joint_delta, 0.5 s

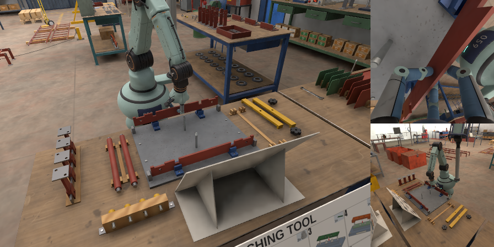R joints -17 16 127 4 47 -166, 268 109 80, -31 -1 -95, -95 -1 31, 8, tips 0 -6 137, 10 11 143, -10 11 143. Torso joints 279. Base. Camera 1174 -179 676, -77 27 -58, 36 93 -4

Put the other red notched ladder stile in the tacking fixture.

R499511500498492502492t500519484i494487493m506488494
